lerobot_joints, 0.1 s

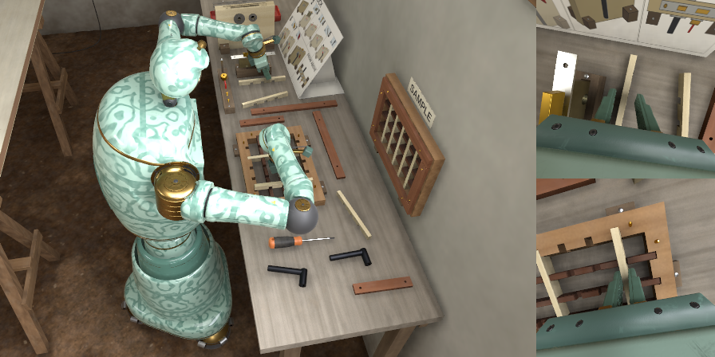R joints 96 24 -92 121 -148 112 60, 432 -55 46, 26 -2 -97, 0 -100 2, 11. L joints 86 91 -83 109 -129 80 -2, 462 518 49, 32 13 -94, 0 -99 -14, 33. Torso joints 258. Base. Camera 178 -981 1196, 12 63 -76, 98 -18 1
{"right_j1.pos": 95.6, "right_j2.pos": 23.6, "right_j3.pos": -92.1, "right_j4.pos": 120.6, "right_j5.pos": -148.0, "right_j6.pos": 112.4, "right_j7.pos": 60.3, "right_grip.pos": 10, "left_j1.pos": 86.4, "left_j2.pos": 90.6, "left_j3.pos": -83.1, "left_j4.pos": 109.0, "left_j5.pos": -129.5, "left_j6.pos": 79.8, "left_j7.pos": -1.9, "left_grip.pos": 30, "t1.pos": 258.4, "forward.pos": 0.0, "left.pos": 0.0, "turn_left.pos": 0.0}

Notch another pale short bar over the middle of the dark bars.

{"right_j1.pos": 94.9, "right_j2.pos": 23.8, "right_j3.pos": -92.4, "right_j4.pos": 120.9, "right_j5.pos": -149.0, "right_j6.pos": 111.8, "right_j7.pos": 60.9, "right_grip.pos": 0, "left_j1.pos": 85.8, "left_j2.pos": 90.3, "left_j3.pos": -83.6, "left_j4.pos": 108.6, "left_j5.pos": -129.4, "left_j6.pos": 78.6, "left_j7.pos": -1.4, "left_grip.pos": 30, "t1.pos": 258.4, "forward.pos": 0.0, "left.pos": 0.0, "turn_left.pos": 0.0}
